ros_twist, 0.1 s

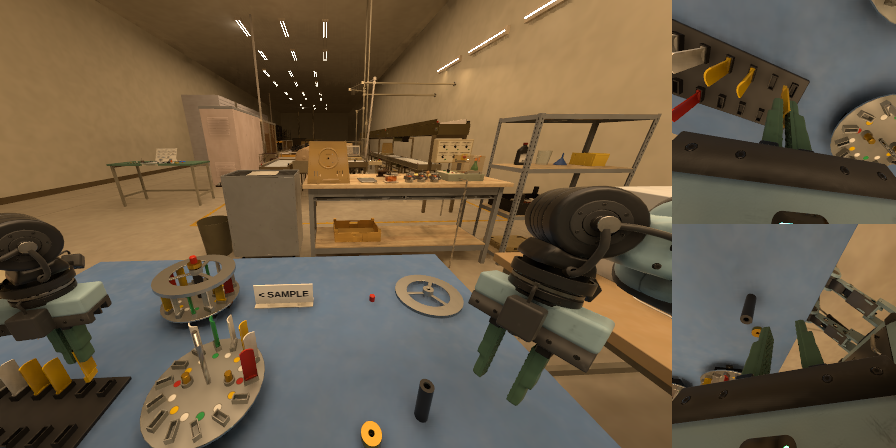R 413 -217 155, -12 24 -96, -87 -49 -1, 28. L 524 415 98, 0 0 -100, 18 -98 0, 5. Base. Camera 228 -4 434, 94 -4 -35, -5 -100 0

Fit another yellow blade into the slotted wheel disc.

right_twist: {linear: {x: 0.000, y: 0.000, z: 0.000}, angular: {x: 0.00, y: 0.00, z: 0.00}}
right_gripper: {position: 0.028}
left_twist: {linear: {x: 0.018, y: -0.167, z: 0.041}, angular: {x: 0.00, y: 0.00, z: 1.63}}
left_gripper: {position: 0.000}
cmd_vel: {linear: {x: 0.000, y: 0.000}, angular: {z: 0.00}}
